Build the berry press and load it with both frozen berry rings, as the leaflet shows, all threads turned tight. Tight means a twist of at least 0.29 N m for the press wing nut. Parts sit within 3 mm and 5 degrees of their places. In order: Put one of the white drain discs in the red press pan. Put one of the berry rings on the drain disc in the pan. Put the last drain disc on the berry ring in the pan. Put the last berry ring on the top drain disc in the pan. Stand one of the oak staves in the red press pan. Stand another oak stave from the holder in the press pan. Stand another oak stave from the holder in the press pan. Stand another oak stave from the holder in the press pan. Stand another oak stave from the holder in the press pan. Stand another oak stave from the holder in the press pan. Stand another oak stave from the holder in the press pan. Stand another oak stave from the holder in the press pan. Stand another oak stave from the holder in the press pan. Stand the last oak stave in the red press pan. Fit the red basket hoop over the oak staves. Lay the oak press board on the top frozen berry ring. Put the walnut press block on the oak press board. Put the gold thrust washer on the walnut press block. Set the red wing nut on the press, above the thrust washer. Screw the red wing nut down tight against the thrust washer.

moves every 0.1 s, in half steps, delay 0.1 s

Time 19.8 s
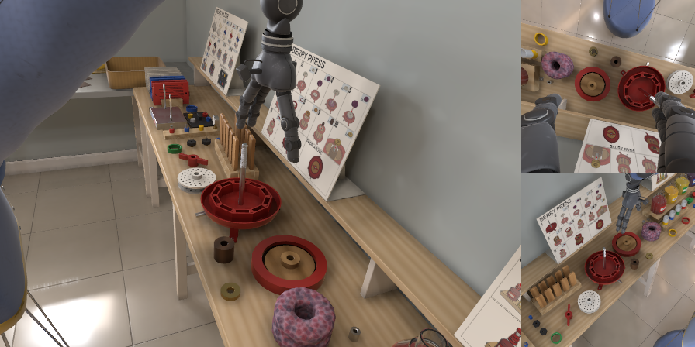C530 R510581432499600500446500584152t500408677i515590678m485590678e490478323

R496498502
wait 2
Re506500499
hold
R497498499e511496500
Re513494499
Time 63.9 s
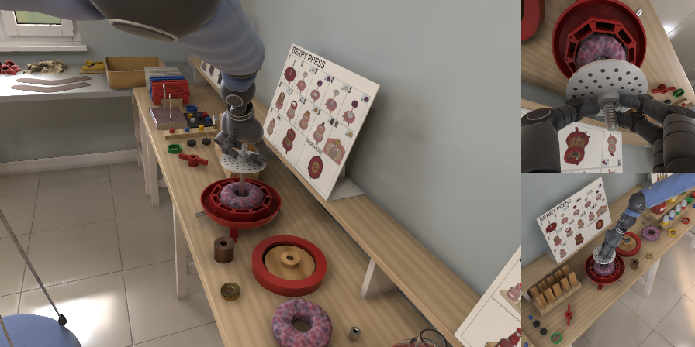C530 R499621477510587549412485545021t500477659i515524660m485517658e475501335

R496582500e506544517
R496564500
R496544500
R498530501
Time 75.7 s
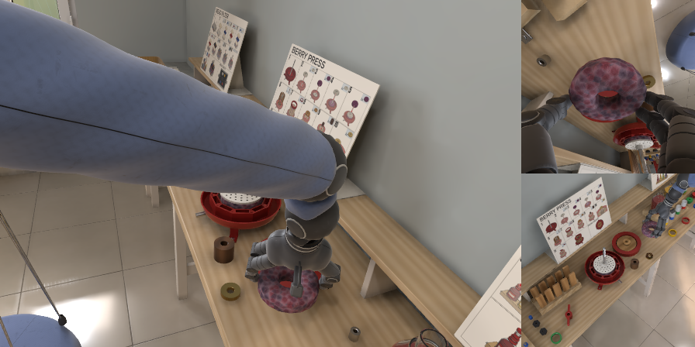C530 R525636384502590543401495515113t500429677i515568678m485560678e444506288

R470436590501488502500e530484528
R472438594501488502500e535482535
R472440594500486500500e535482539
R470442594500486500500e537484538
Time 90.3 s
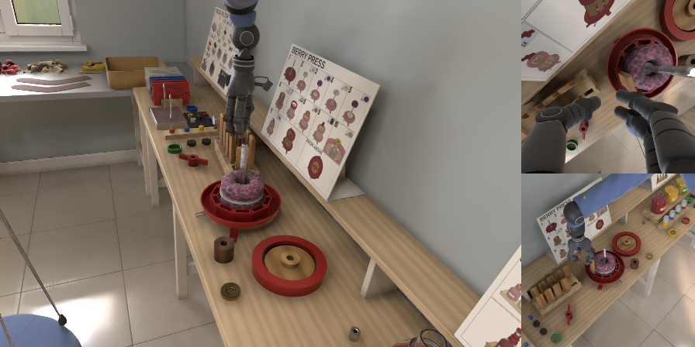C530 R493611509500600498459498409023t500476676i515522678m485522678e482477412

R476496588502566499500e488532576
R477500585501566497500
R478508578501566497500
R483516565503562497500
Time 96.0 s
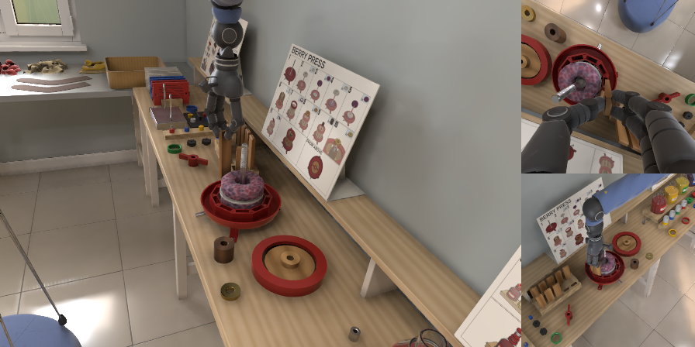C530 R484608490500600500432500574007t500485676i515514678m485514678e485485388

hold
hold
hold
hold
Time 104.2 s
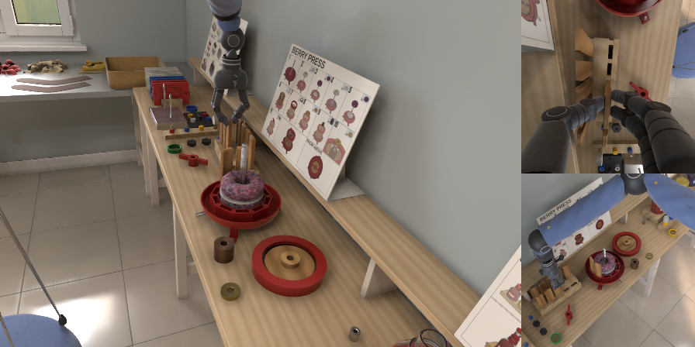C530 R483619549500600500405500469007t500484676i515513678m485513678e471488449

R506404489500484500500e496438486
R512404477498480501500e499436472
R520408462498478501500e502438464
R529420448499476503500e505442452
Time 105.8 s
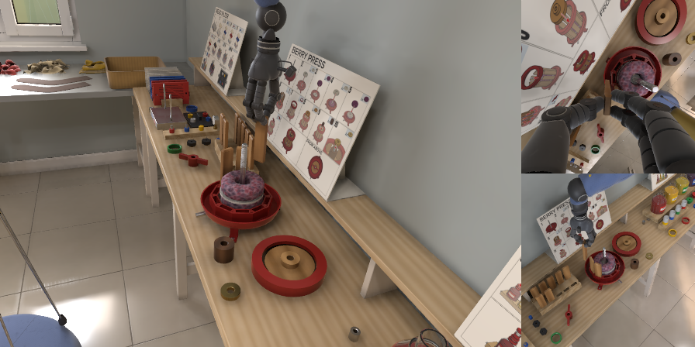C530 R509598496500600500442500418007t500484676i515513678m485513678e480464400

R490556478499490498500e514556483
R491532491499494498500e507532497
R492514497e503518503
Re501506502
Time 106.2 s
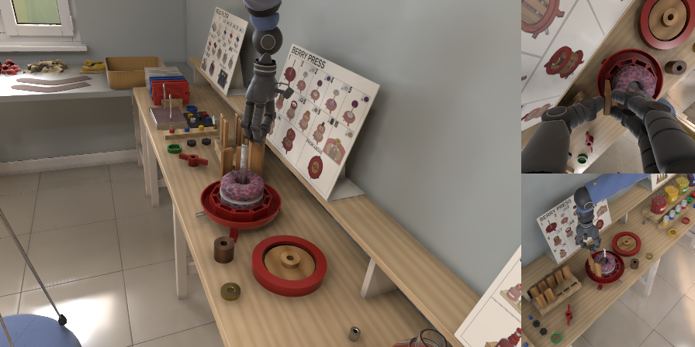C530 R508610491500600500448500415007t500484676i515513678m485513678e483475396

hold
hold
hold
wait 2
R497496503
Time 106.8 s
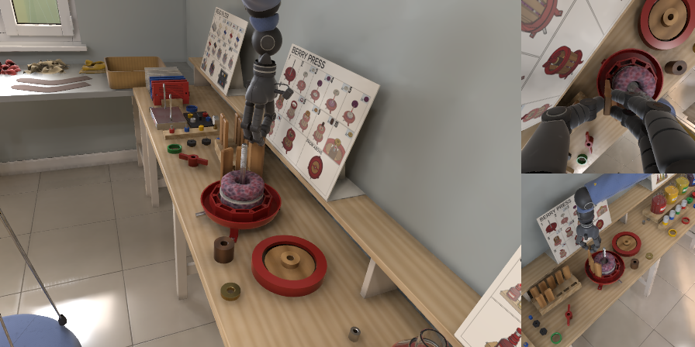C530 R508610491500600500448500415007t500484676i515513678m485513678e483475396

hold
hold
hold
R497506497498498501500
R498516495
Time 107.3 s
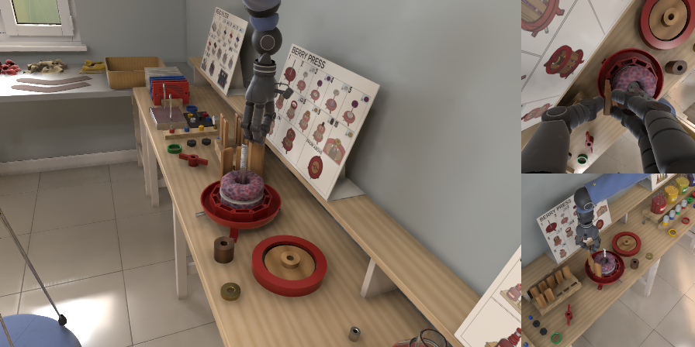C530 R508610491500600500448500415007t500484676i515513678m485513678e483475396

R497520497498498501500
R497518499
R496522502
R497526499
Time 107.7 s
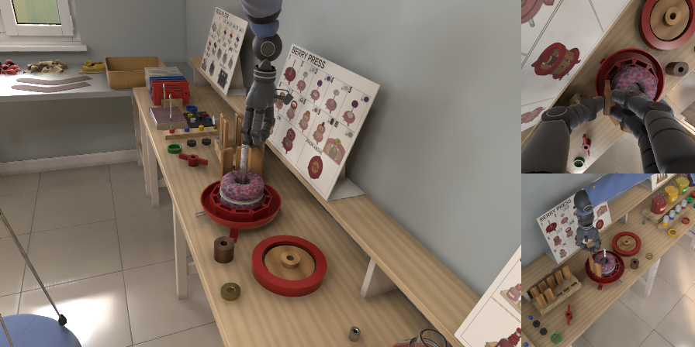C530 R508614491500600498449498414007t500484676i515513678m485513678e483477397

R497526499
R496524502
R496514502
hold
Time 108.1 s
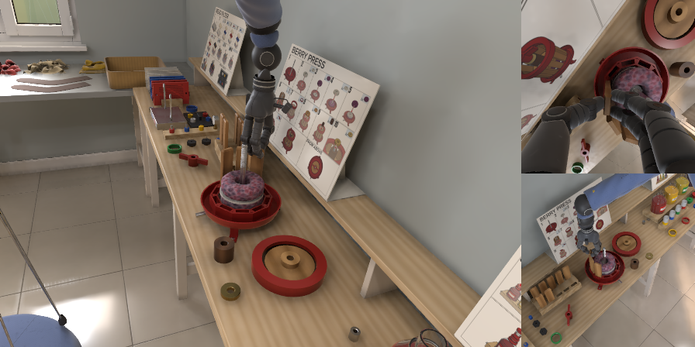C530 R508620491500600498449498414007t500484676i515513678m485513678e484481399

hold
Rt500510496i500492497m500492497
Rt500503499i500497499m500497499
Rt500499500i500501500m500501500
R496492502t500498500i500502500m500502500
R496472502500502500500t500497500i500503500m500503500
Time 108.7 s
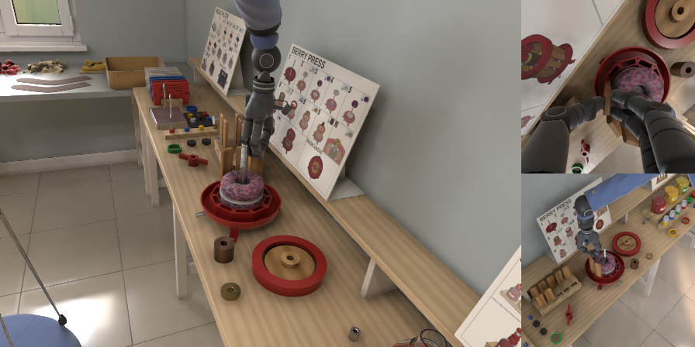C530 R508621491500600498449498414009t500482676i515514678m485514678e484482399

R494452507500506500500t500496500i500504500m500504500
R482442534500518500500t500494500i500507500m500508500e495478522
R471444563500526500500t500496500e493482547
R464458586500530500500m500504500e492496569
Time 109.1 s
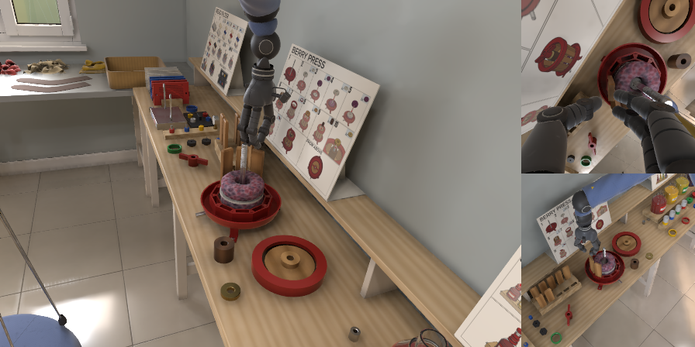C530 R506611495499600499442499419020t500477676i515520678m485520678e483478399

R458478593500528500500
R459490595499528498500
R461494594499526498500
R459498595502524499500
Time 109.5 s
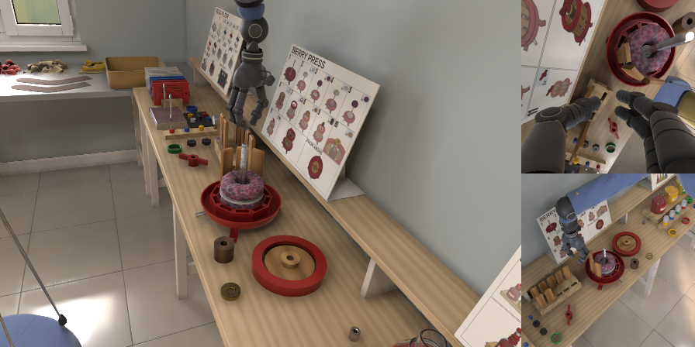C530 R498607515499600499426499433024t500476676i515522678m485522678e481477414

R458502593502524499500
R458502593502524499500e477520587
R459506595501524497500e473522591
R458508598501524497500
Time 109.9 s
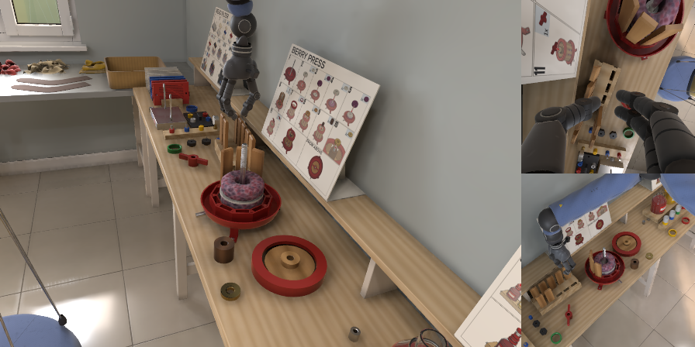C530 R490608535499600499415499448024t500476676i515522678m485522678e477482432

R458510593502524499500
R461516590502524499500
R462522582501524497500
R472530556501518497500
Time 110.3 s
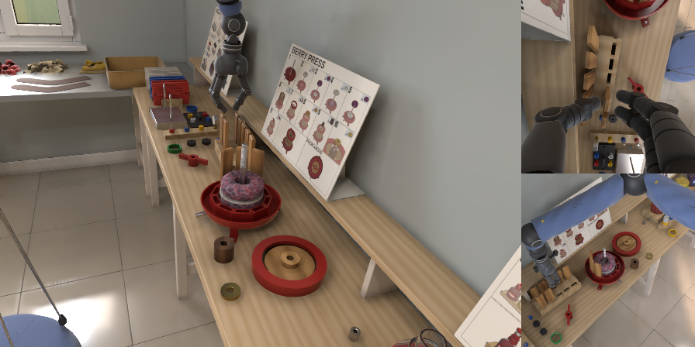C530 R481612555499600500407499464024t500476676i515522678m485522678e471488450

R485532526502510499500
R496520506502504499500
hold
hold
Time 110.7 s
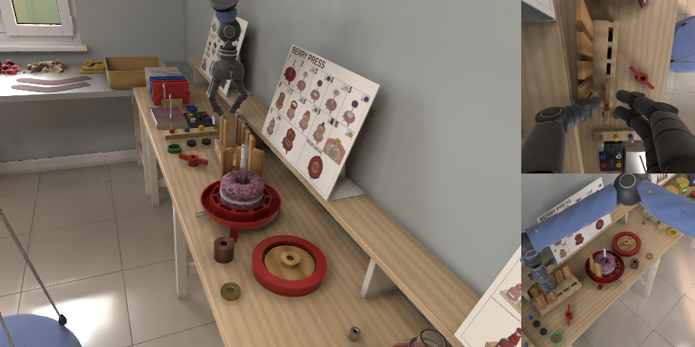C530 R479617561500600500404500471024t500476676i515522678m485522678e467494458

hold
hold
R496522502
R496544502
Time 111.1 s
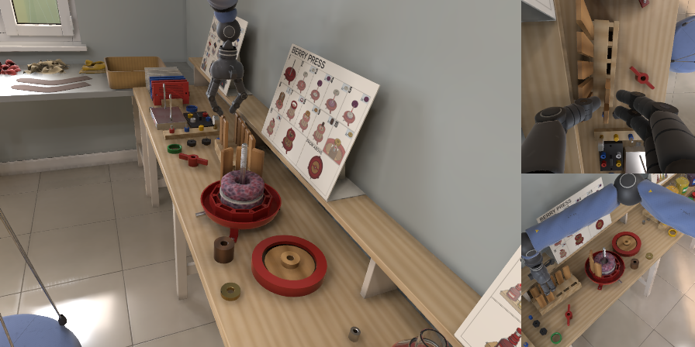C530 R479617561500600500404500471024t500476676i515522678m485522678e467494458

R497550499
R497540499e490526513
R497522499
hold
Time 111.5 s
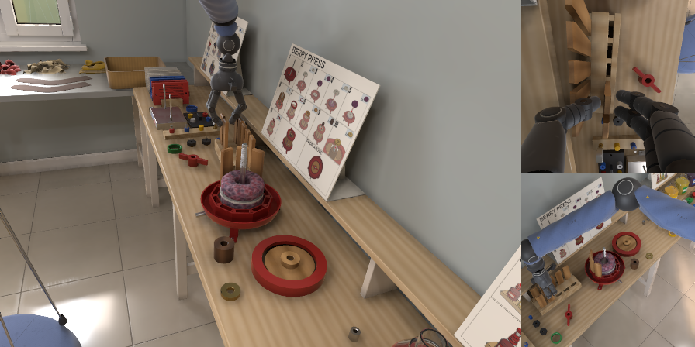C530 R479628561500600500404500471024t500476676i515522678m485522678e467500460

hold
hold
hold
hold
hold
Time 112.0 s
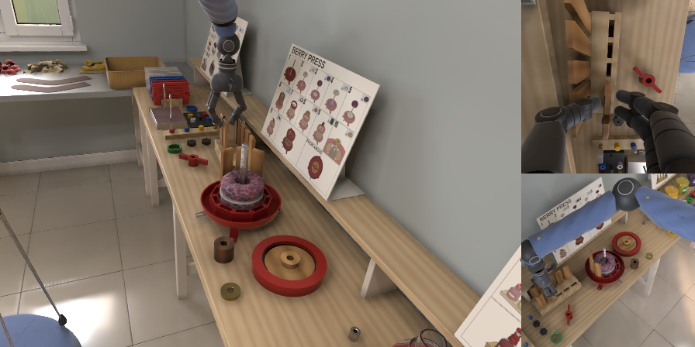C530 R479628561500600500404500471024t500476676i515522678m485522678e467500459

hold
R496498500
hold
R497498499
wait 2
Rt500503500i500496500m500495500
Rt500504500i500495500
Ri500495500m500494500
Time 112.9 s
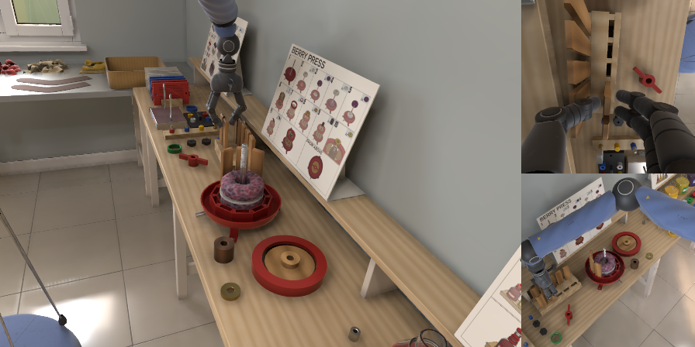C530 R479628561500600500404500471024t500476676i515522678m485522678e467500459

Rt500504501i500495500m500494500
Rt500504501i500495500m500494500
Rt500504500i500495500m500494500
Ri500495500m500494500
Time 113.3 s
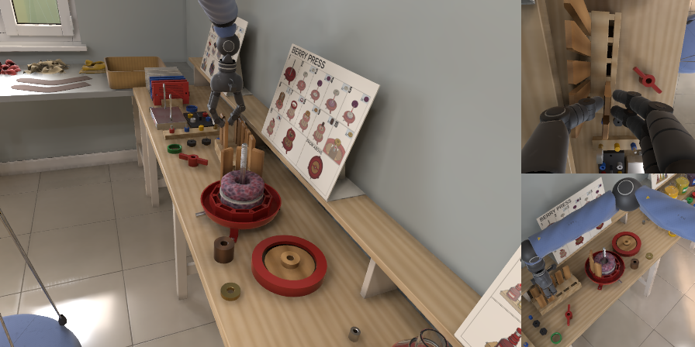C530 R479628561500600500404500471013t500481677i515516678m485515678e467500459

Rt500504498i500498499m500497498
Rt500509497i500495498m500494497
Rt500515494i500491496m500491495
R496494502t500516493i500489495m500489495
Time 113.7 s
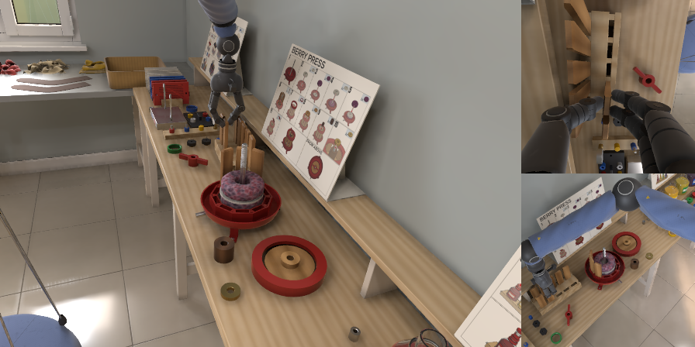C530 R479628561500600500404500471008t500482677i515514678m485513678e467500459

R496474500m500488495
R497450497
R497436488500502500500
R495434474500508500500
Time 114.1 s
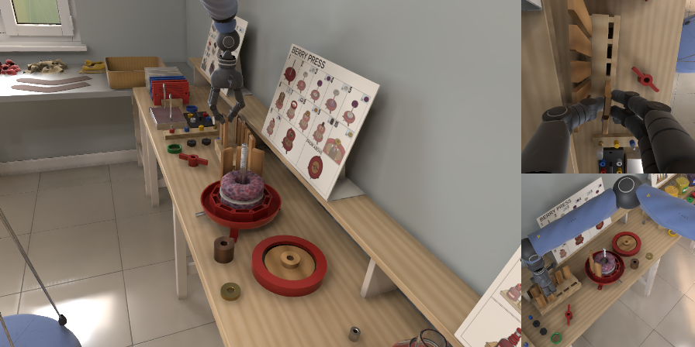C530 R479623560500600500404500471007t500484676i515513678m485513678e467497458

R489446441498512501500
R486462414498516501500
R485472402500518500500e537478411
R483478398500518500500e528456415
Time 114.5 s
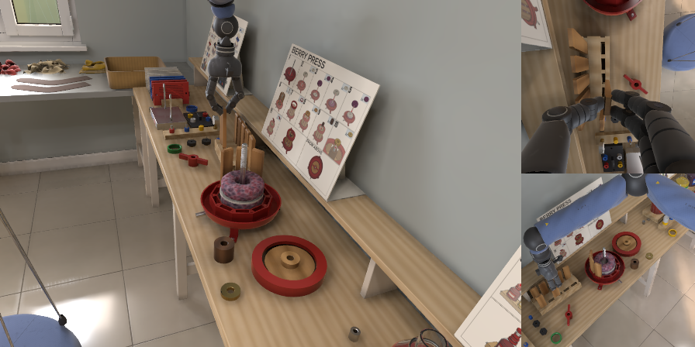C530 R477612549500600500402500479007t500484676i515514678m485513678e473490445

R482480396498518501500e523458415
R480482397499518503500e524478411
R483486398499516503500
R485486397499516503500
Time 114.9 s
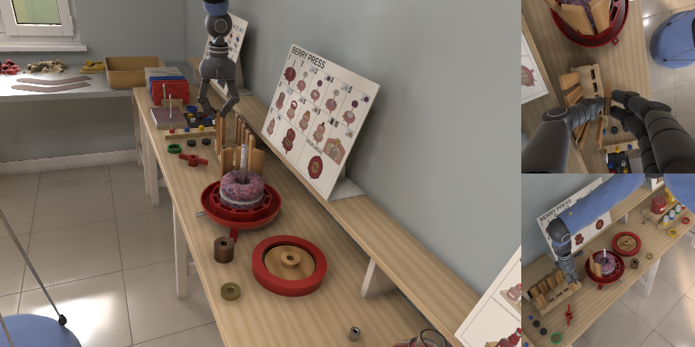C530 R474608527501600501400501492007t500484676i515514678m485513678e479482425

R488488396498518501500
R490488395498518501500
R493490396498518501500e510498404
R496494397498518501500e506498401
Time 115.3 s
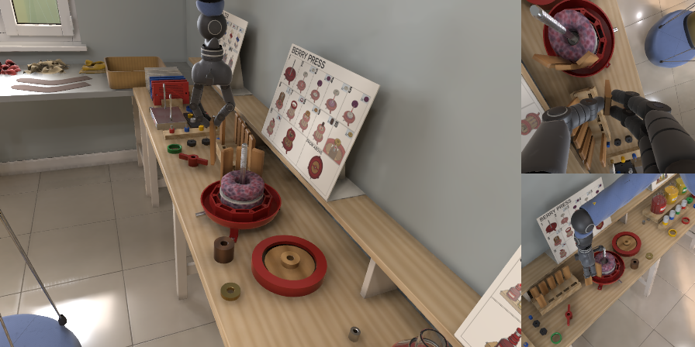C530 R472606504501600501400501505007t500484676i515514678m485513678e483481403

R508500400498520501500e504506400
R522506411499520503500e500514412
R526514440499516503500e500514441
R522520471498508501500
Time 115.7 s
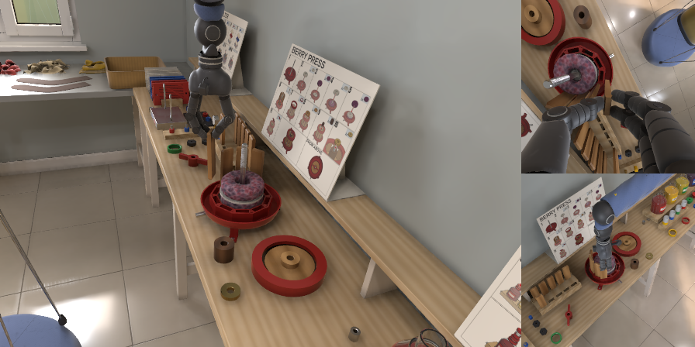C530 R475606483500600501402500519007t500484676i515514678m485513678e484481381

R512514492
hold
hold
hold
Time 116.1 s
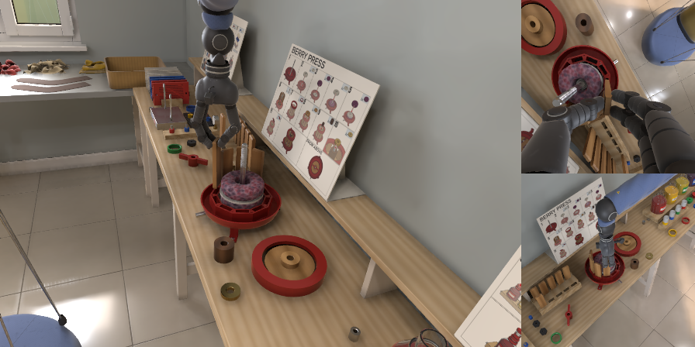C530 R478609479500600500403500523007t500484676i515514678m485513678e484483378

hold
hold
R498498501500502500500
hold
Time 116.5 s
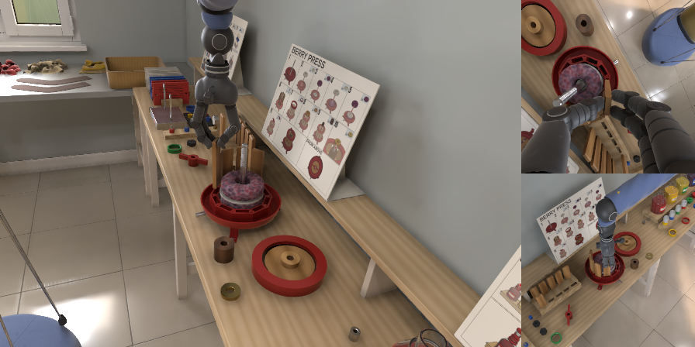C530 R478609479500600500403500523007t500484676i515514678m485513678e484483378

R496496502
hold
hold
R500508500501496502500
R503518501501494502500
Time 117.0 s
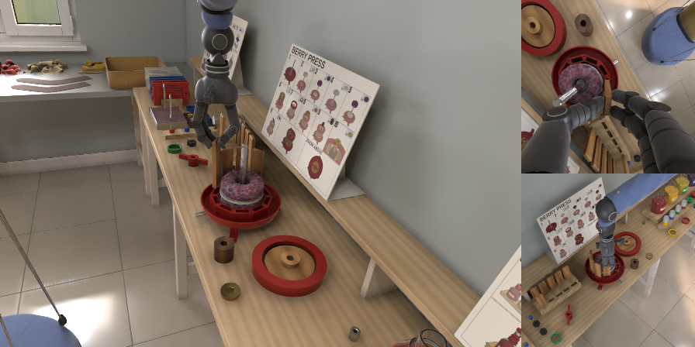C530 R478609479500600500403500524007t500484676i515514678m485513678e484483378

R502522499499496503500
R498520501
R496522502
R496526502
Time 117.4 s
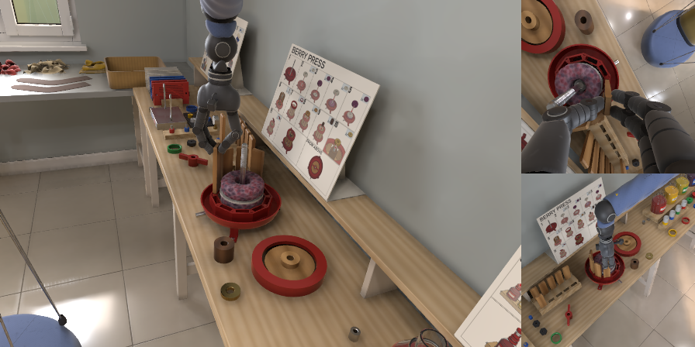C530 R479614479498600500402498521007t500484676i515514678m485513678e484486379

R498528501
R498526501
R496514500
hold
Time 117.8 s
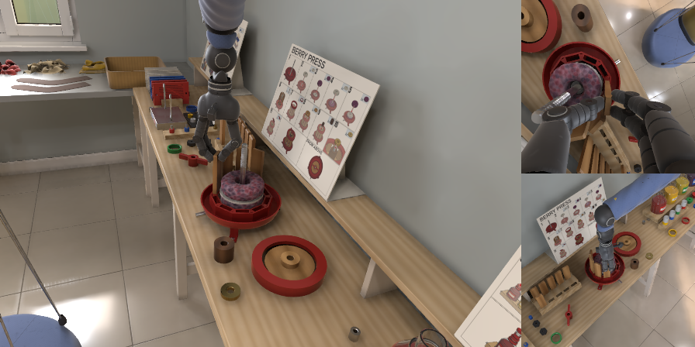C530 R479620479498600500402498521007t500484676i515514678m485513678e485490380

hold
R498500501
R498500501t500510496i500491496m500491496
Rt500503499i500497499m500497499
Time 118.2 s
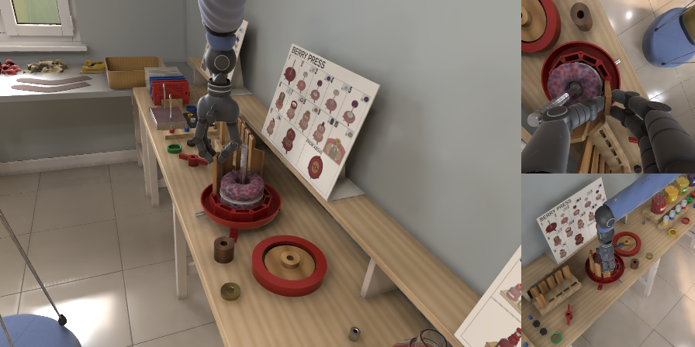C530 R479621479498600500402498521006t500484676i515514678m485513678e485490380

R496498500t500499500i500501500m500501500
Rt500498500i500502500m500502500
R496494502t500497500i500503500m500503500
R497472503500498500500t500496500i500504500m500504500e498484496
R497448512500496500500t500494500i500506500m500508500e496468502
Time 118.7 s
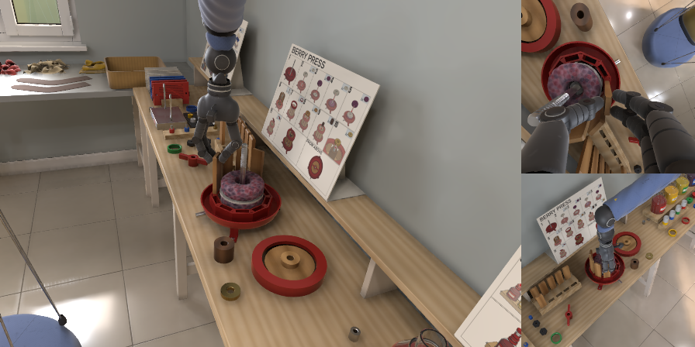C530 R479621479498600500402498521012t500481676i515516678m485515678e485490380

R495440544500490500500t500496500
R493448578500484500500i500504500
R495462601499482498500
R495478607499482498500e495486601
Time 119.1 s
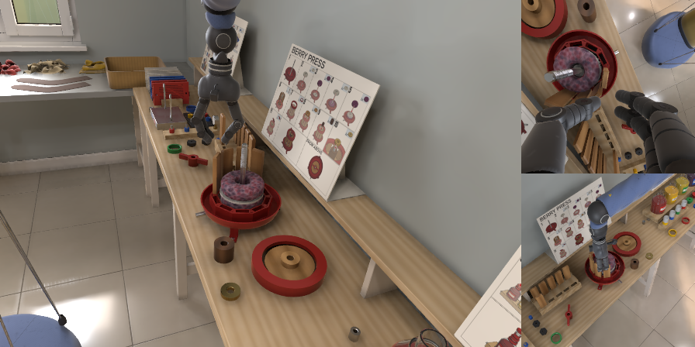C530 R478609490498600500401498512023t500476677i515522678m485522678e484484387

R493488608500484500500e491494607
R493492608500486500500e488500602
R493496608501486497500e485506603
R493498606501486497500e480508603
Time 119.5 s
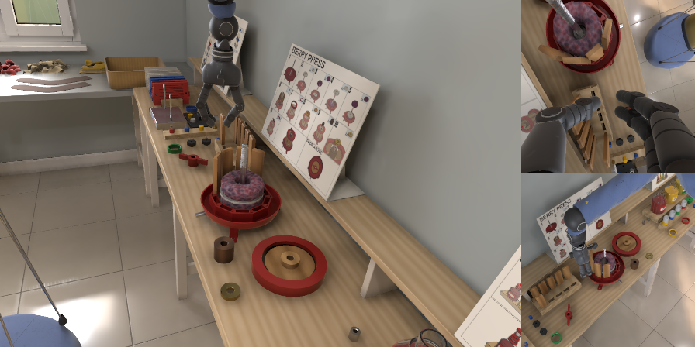C530 R478607511498600499400498501024t500476677i515522678m485523678e482481410

R493500608501486497500e476510603
R493504608501486497500e471512603
R493504608501484497500
R493504606501486497500
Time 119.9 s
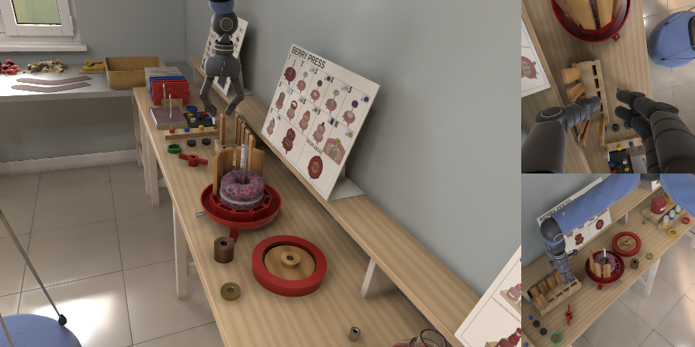C530 R477608534499600499400499491024t500476677i515522678m485523678e477482433

R492508609502486499500
R493510608502486499500
R494514605503484497500
R493520597503484497500e442524600
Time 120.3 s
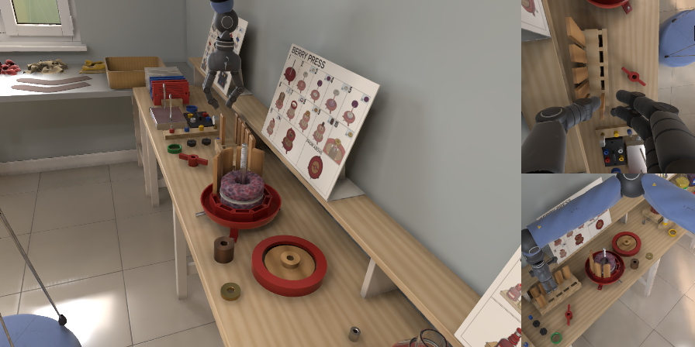C530 R476610560498600499402498478024t500476677i515522678m485523678e468486455

R494528566501488497500e456528572
R497530532501494497500
R499522507
hold
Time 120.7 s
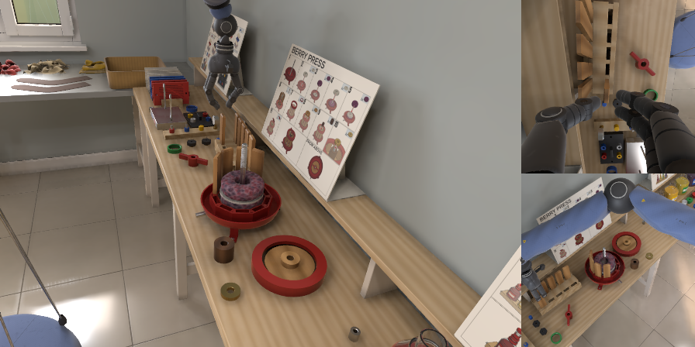C530 R475616573499600499404499471024t500476677i515522678m485523678e459491470

R497498499
hold
hold
R498514501
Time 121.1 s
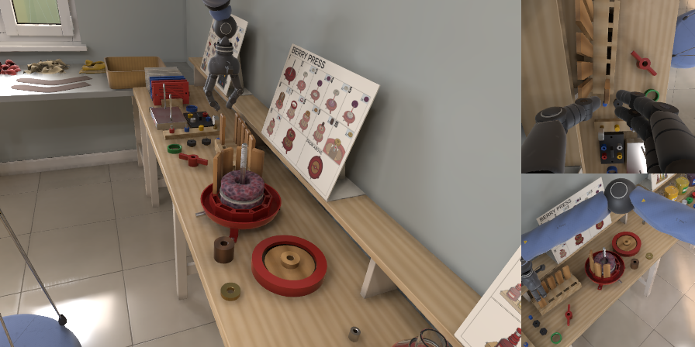C530 R475617573500600500404500471024t500476677i515522678m485523678e459492471

R500530500502498499500
R498536501
R498532501
R496530500
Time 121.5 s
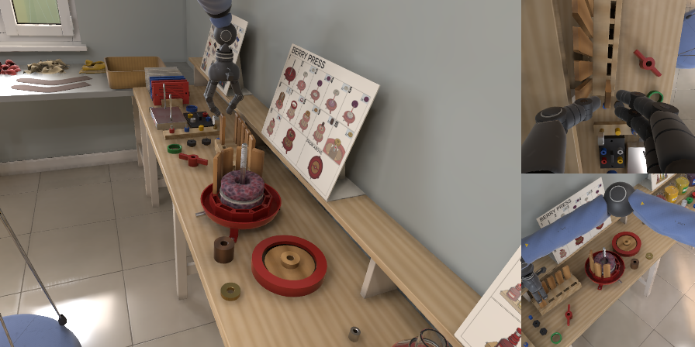C530 R476622573500600500405500470024t500476677i515522678m485523678e459495471

R496524500
R498512501499500498500
hold
hold
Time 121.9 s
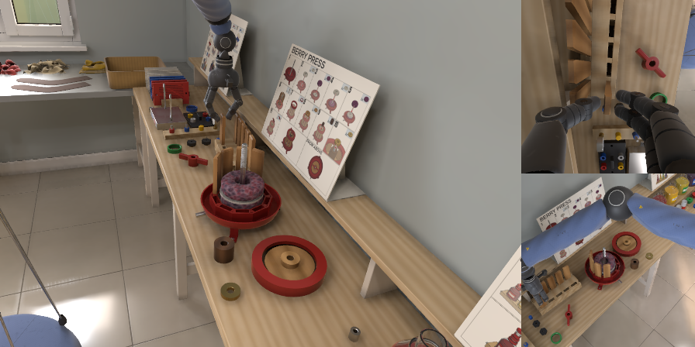C530 R475628573500600500405500470024t500476677i515522678m485523678e458499472

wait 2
Rt500505500i500496500m500495500
hold
Rt500505500i500496500m500495500
Rt500505500i500496500m500494500
